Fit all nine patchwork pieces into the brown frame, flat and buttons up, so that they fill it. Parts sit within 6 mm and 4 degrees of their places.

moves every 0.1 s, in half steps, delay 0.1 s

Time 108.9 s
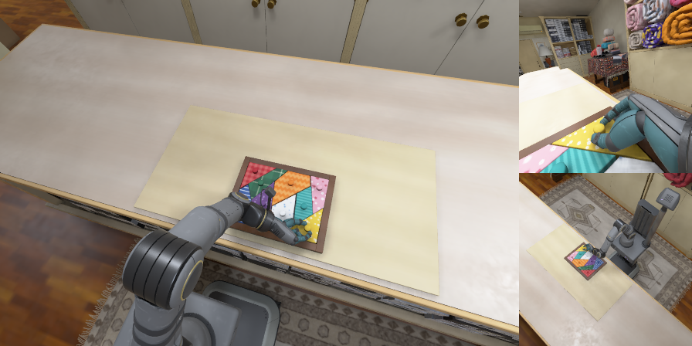C562 R521673295576558531538499407010t513524605i513555606m506538553e460587258

R502450486498502500500t500486500i500514500m500500505
R508446472498506500500t500483500i500517500m500500506
R518446452500512500500t500485500i500514500m499500505
R529446432502516500500m499500504
R537444417500518500500m500500503
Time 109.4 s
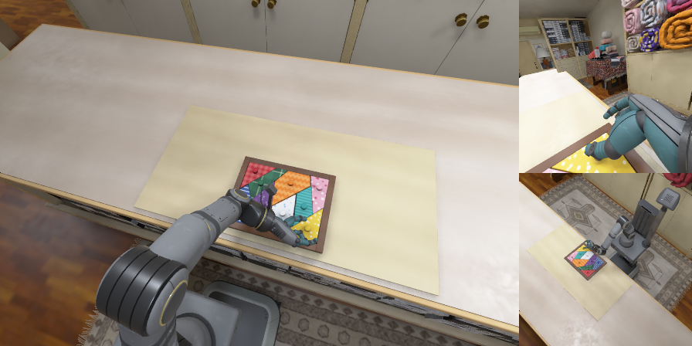C562 R523661289577558527534499406039t513505605i513575606m505537560e456581249

R542442408500520500500m500500502
R541440406500522500500
R543440404500522500500
R541440406500522500500t499500500
R542440408500522500500
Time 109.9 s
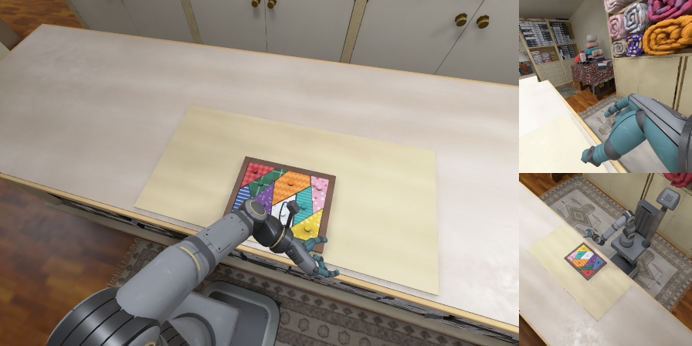C562 R532647268580558515518500402043t513502605i513577606m505537562e450576235

R537446417500520498500
R533456430500516498500
R524468449500512500500
R515480467500508500500
R508492485
